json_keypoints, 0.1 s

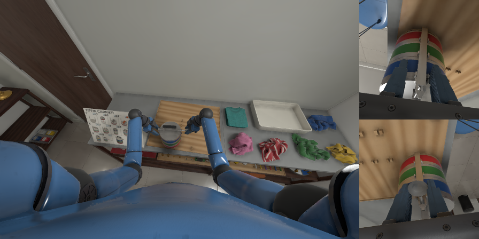R 504 -22 184, -1 44 -90, -100 -2 0, 29. L 496 192 162, 2 -44 -90, 100 5 0, 40. Base. Camera 101 4 940, 55 4 -84, 7 -100 0
{"right": {"points": [505.2, -74.7, 292.4, 528.9, -21.9, 184.4, 479.8, -22.9, 184.3]}, "left": {"points": [493.4, 244.3, 270.4, 525.9, 193.5, 162.4, 466.0, 190.5, 162.5]}, "base": [0.0, 0.0, 0.000]}

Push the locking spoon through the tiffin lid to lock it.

{"right": {"points": [505.1, -70.8, 292.0, 514.4, -18.2, 184.1, 494.2, -18.6, 184.0]}, "left": {"points": [493.3, 244.6, 270.4, 525.8, 193.7, 162.4, 465.9, 190.7, 162.4]}, "base": [0.0, 0.1, 0.000]}
